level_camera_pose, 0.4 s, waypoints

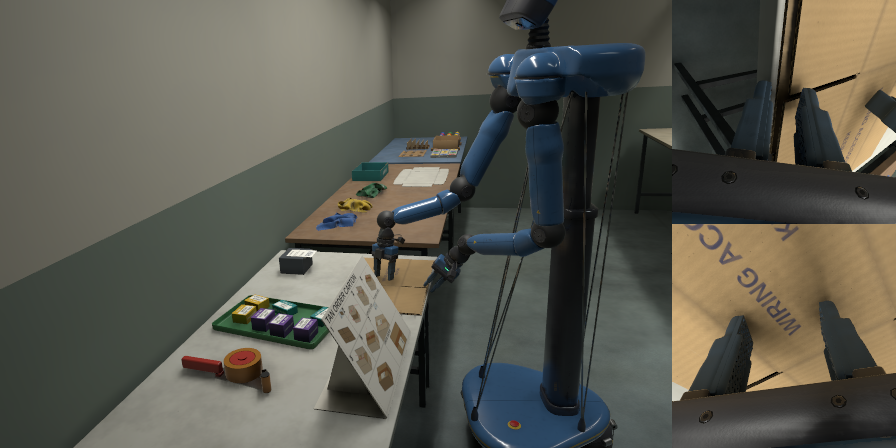R 138 817 1852, -9 99 -11, 76 0 -65, 56. L 302 826 1747, -58 79 22, -73 -62 28, 22. Base. Camera 850, -2 30 95, 100 7 0
R534704713491599489576500435056 L575706687442579522427438528022 B500500500

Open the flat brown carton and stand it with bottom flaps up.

R535708713491599489576500435056 L572707688442579522427438528023
